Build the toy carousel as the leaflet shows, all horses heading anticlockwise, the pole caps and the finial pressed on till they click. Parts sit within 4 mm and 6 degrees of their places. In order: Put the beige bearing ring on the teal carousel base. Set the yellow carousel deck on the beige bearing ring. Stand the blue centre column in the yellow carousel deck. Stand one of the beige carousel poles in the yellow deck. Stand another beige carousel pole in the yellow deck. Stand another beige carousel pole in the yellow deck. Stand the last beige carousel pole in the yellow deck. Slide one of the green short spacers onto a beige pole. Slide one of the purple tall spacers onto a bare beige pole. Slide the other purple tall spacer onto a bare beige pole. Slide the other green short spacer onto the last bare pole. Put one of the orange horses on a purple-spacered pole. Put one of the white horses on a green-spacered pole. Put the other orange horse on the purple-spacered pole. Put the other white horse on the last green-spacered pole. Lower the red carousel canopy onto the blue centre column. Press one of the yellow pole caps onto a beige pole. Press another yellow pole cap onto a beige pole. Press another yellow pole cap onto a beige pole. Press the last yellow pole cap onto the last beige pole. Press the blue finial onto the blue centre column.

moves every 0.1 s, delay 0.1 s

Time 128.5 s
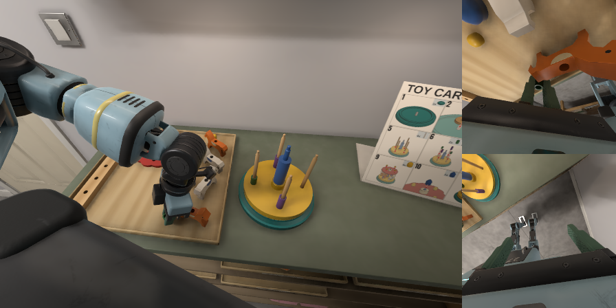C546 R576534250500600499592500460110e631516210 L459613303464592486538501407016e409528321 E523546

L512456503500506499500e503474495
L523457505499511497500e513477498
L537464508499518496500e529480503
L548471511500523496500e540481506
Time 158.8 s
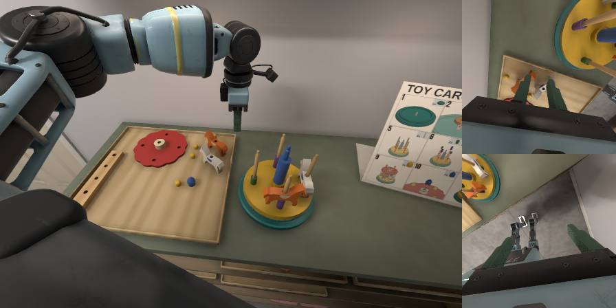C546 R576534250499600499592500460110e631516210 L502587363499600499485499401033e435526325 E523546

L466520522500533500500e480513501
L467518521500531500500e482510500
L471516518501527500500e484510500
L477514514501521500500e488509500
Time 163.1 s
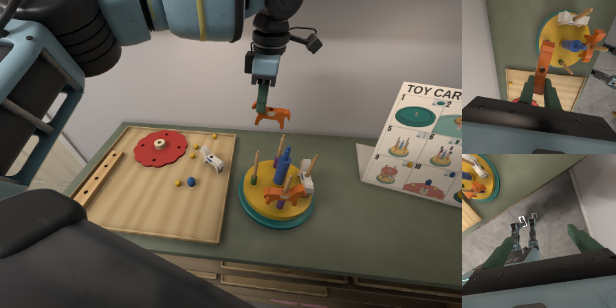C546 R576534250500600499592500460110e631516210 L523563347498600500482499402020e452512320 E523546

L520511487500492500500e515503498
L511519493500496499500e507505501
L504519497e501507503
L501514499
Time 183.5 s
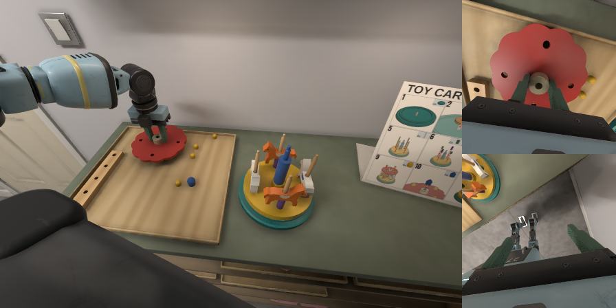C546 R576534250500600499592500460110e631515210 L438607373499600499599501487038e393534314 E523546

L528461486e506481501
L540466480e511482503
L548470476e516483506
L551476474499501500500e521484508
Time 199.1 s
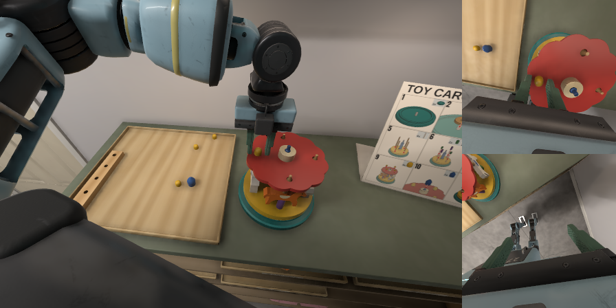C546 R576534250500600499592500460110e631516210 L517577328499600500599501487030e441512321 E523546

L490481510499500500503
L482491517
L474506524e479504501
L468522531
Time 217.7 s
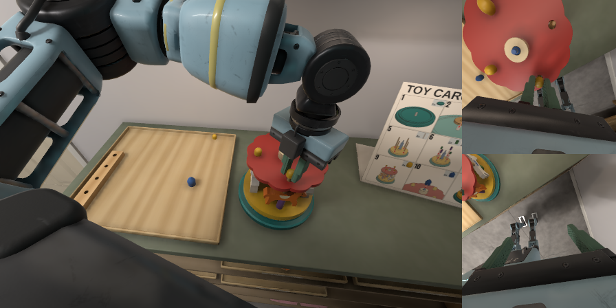C546 R577535251500600499592500460110e631516210 L532577309499600500562500421017e456514320 E523546

L502494502
L502496501
L501498501
hold
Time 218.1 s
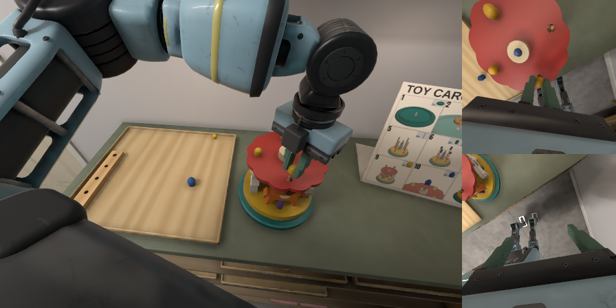C546 R577535251500600499592500460110e631516210 L532575310499600500561500421017e456513320 E523546

hold
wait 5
L500501499
L499503499
L498504498499500500500
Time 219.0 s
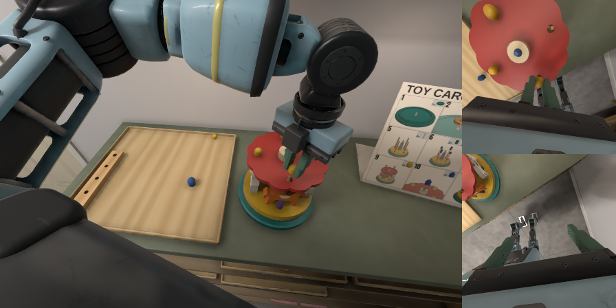C546 R577535251500600499592500460110e631516210 L532576310499600500561500421017e456513320 E523546

L499504498
L499504499
L499505499
L500506499
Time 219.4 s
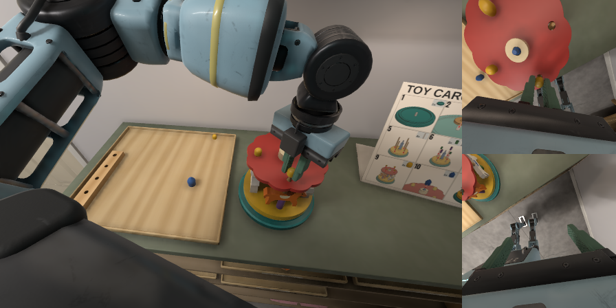C546 R577535251500600499592500460110e631516210 L532578309499600499562500421017e456514320 E523546

L500506500
L500505500
L500504500
L500505500
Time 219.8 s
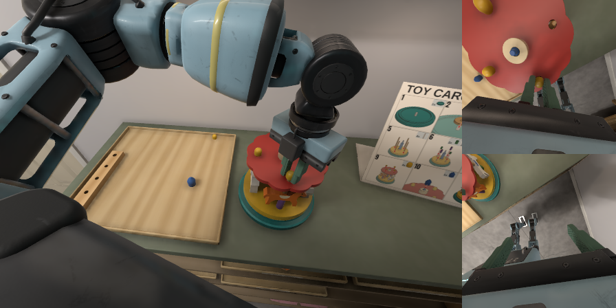C546 R577535251500600499592500460110e631516210 L532580309499600499562500421017e456515321 E523546

L500505500
L500503500
L500503500
hold
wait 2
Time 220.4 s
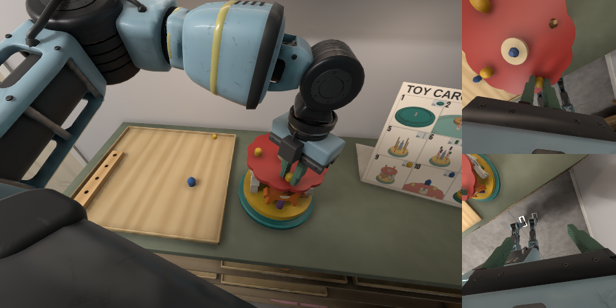C546 R577535251500600499592500460110e631516210 L532581309499600499561500421017e456516321 E523546

L500500500
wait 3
L500500501500500500515
L500500501500500500513
hold
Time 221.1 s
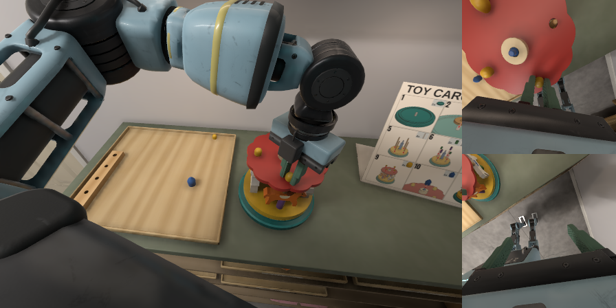C546 R577535251500600499592500460110e631516210 L532581309499600499562500421030e456516321 E523546

hold
L500498500
L500492500
L499485502
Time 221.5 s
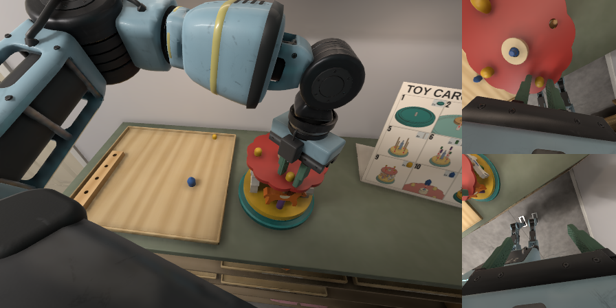C546 R577535251500600499592500460110e631516210 L532579309499600499562500421030e456516321 E523546

L496477506500498500500
L492475514500496500503
L484481526500493500500
L477492537500489501500e477499503
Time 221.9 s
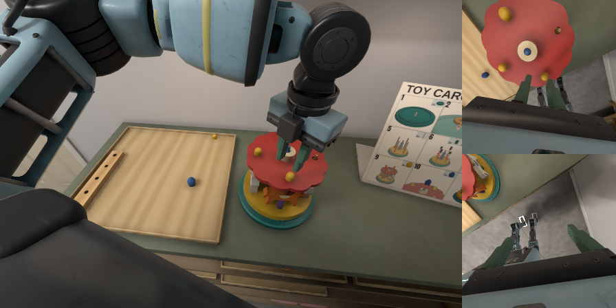C546 R576535251499600499592500460110e631516210 L528570316499600499566500425033e451513321 E523546

L472505547500487501500e474505505
L469512552500486500500e474509506
L467515554500485500500e474510505
L467516554500484500500
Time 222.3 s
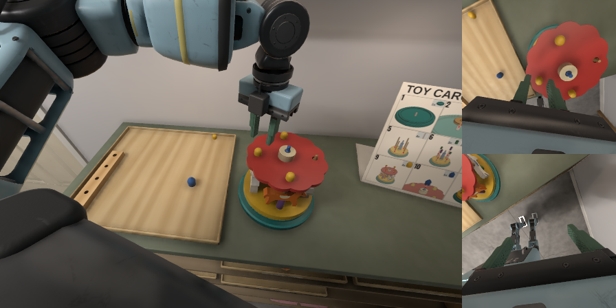C546 R577535251500600499592500460110e631516210 L515574337499600498581500441033e440516323 E523546

L468514553501484500500
L467515554501484500500
L467515554501485500500
L467515554501485500500e495512503
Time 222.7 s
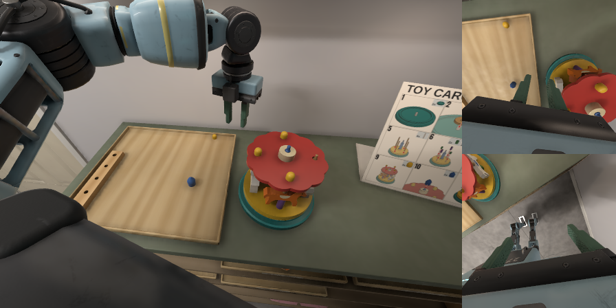C546 R576535250500600499592500460110e631516210 L501580361499600498592500461033e433522325 E523546

L468515553501485500500e502510503
L471517550501486500500
L476523542501488500500
L482530532501491500500
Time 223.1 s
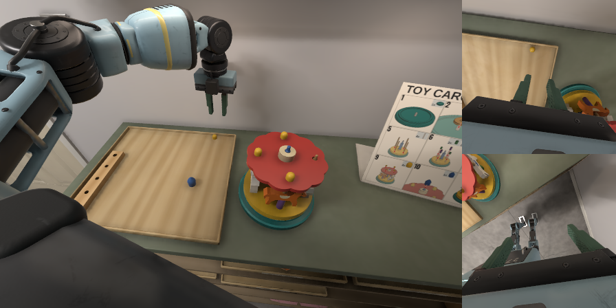C546 R577535251500600499592500460110e631516210 L488589382499600498598500481033e435529326 E523546

L489537519501494500500
L496541509
L499541503
L501535501e504515501
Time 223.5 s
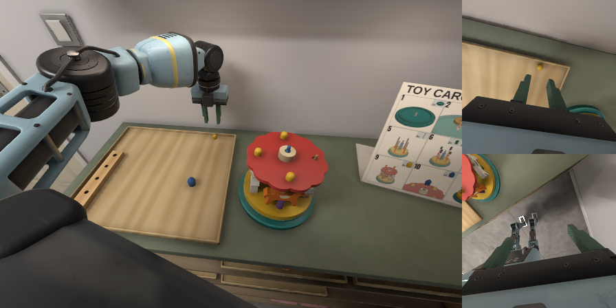C546 R577535251500600499592500460110e631516210 L485606387499600499599501487033e438539327 E523546

L501524500
L501513500
hold
L500501500
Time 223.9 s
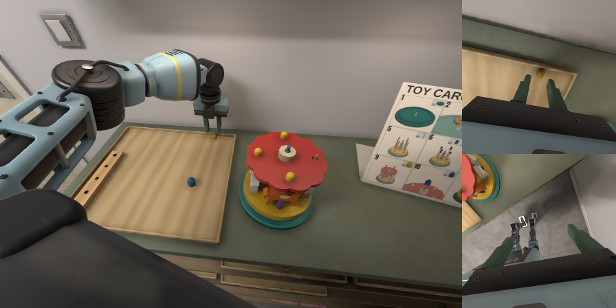C546 R577535251500600499592500460110e631516210 L485613387499600499599501487033e439542328 E523546

hold
L500500500
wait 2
L500502500
L500505500
L501509500
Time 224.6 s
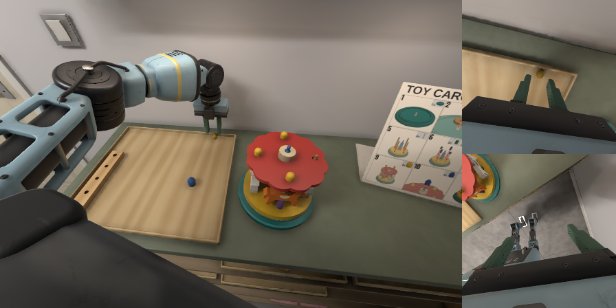C546 R577535251500600499592500460110e631516210 L485614387499600499599500487033e439543328 E523546

L501512499
L501514499
L500513500
L500510500
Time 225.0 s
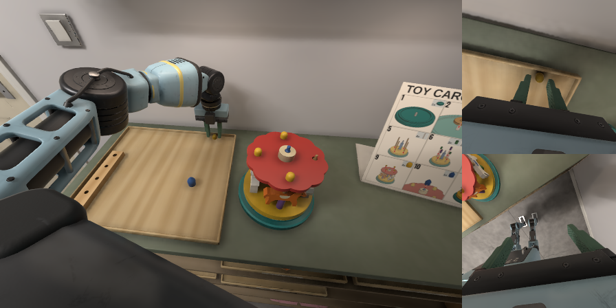C546 R577535251500600499592500460110e631516210 L485619387499600499599500487033e440546328 E523546

L500506500
hold
hold
L500500500500500500475
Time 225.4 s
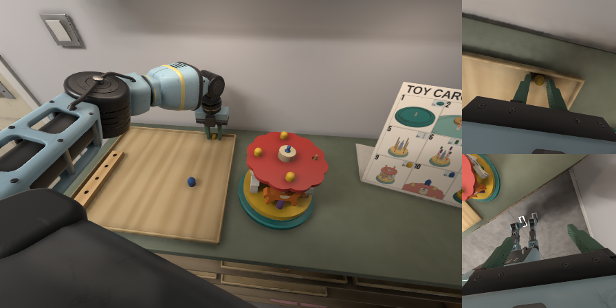C546 R577535251500600499592500460110e631516210 L485621387499600499599500487033e440547328 E523546

hold
hold
hold
hold
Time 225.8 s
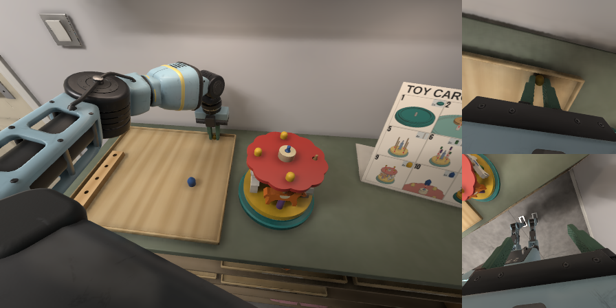C546 R577535251500600499592500460110e631516210 L485621387500600499599500487017e440547328 E523546

hold
L500493500
L501485499
L505474495
L512467489e496477500
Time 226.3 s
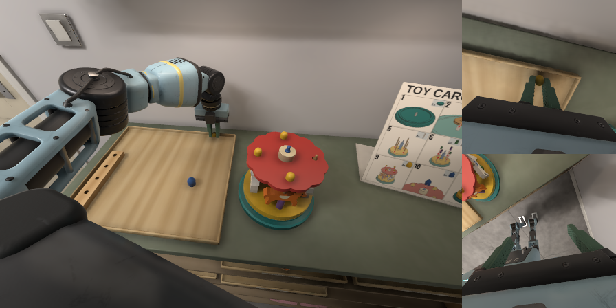C546 R577535251500600499592500460110e631516210 L486615386500600499599500487016e438543328 E523546

L521462481
L528461473
L534461467499500500500
L538464464e511478497
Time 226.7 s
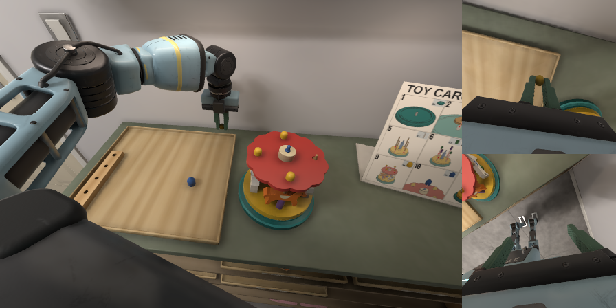C546 R576534250500600499592500460110e631516210 L497598375500600499599500487016e438532327 E523546

L539466464e516477496
L539467464e519477495
L539467464
L539465463
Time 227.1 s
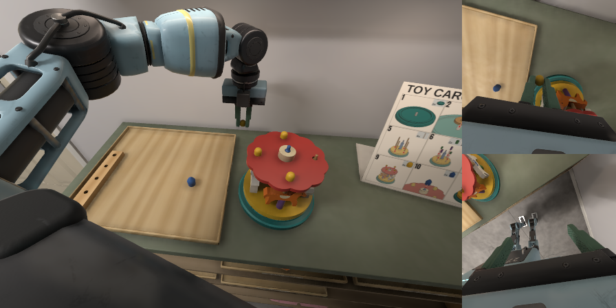C546 R576534250500600499592500460110e631516210 L514583359499600499599501487016e446522324 E523546

L538466464
L538467464
L539466464e531479486
L539466463
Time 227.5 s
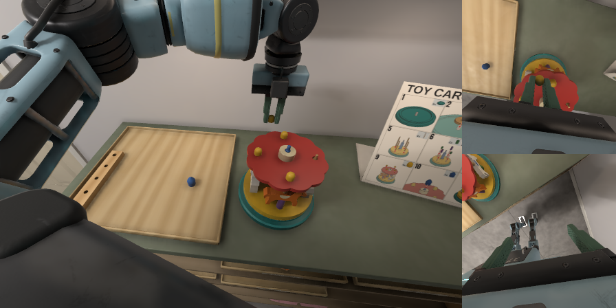C546 R576535250500600499592500460110e631516210 L531568343499600499599500487016e458514320 E523546

L538466464
L537470465500500500500
L532481470
L524497477
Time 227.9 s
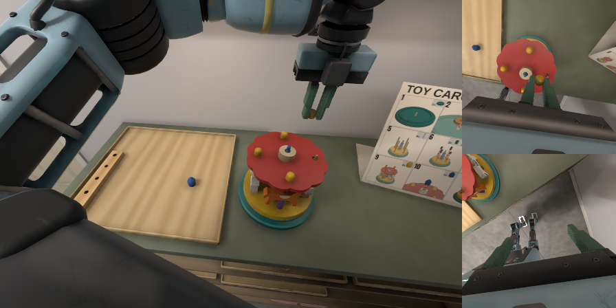C546 R577535251500600499592500460110e631516210 L546556329499600499599501487016e471509312 E523546

L516517486e511505496
L508532493e505510503
L503538498e500513506
L501535500
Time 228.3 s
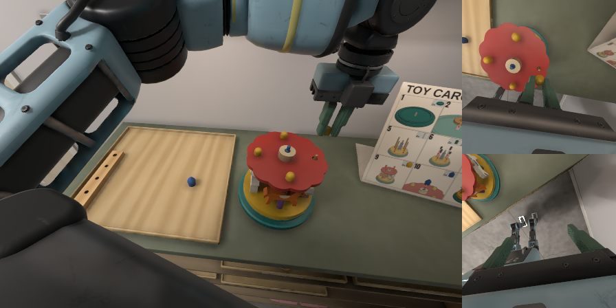C546 R577535251500600499592500460110e631516210 L551567324499600499599501487016e475513312 E523546

L500528500
L500515500
L499508500
hold
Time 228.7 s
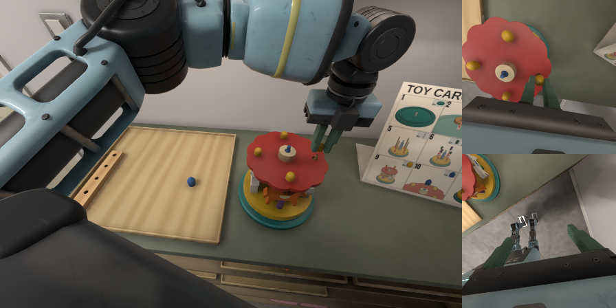C546 R576535250500600499592500460110e631516210 L551575324499600499599500487016e474516314 E523546

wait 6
L500501499
L500503498
L500504497
L500504497
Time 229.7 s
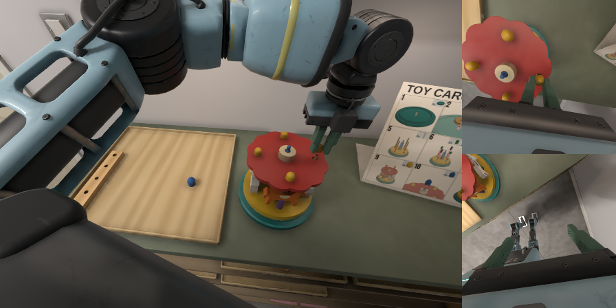C546 R576535250500600499592500460110e631516210 L551576324499600499599500487016e474517314 E523546

L500504498
L500505499
L500505499
L500505499
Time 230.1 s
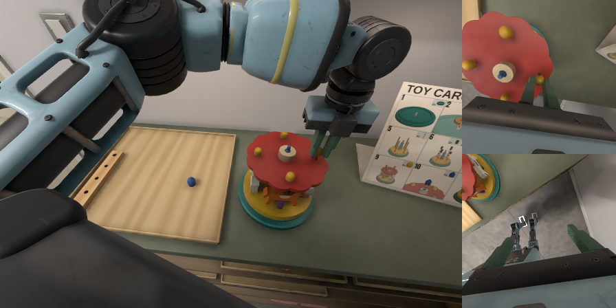C546 R576535250500600499592500460110e631516210 L551578323499600499599500487016e474517315 E523546

L500505500
L500506500
L500506500
L500504500
